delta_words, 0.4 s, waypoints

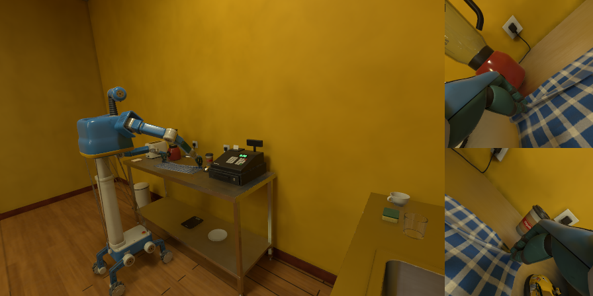R -265 626 2030, 11 98 17, 52 -20 83, 0, tips 14 38 126, 21 50 125, 6 48 126. L -695 626 2298, 10 98 16, -52 19 -83, 0, tips 13 -40 125, 21 -49 125, 6 -51 126. Base. Camera 656, -1 22 98, 100 6 0

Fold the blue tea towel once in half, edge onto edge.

R right 3 up 13 away 1 tipnear 6 tipleft 4t505534484i498479490m499489494 L right 1 up 14 away 11 tipnear 6 tipleft 4 open 1t505467485i497520491m499511494 B500500500
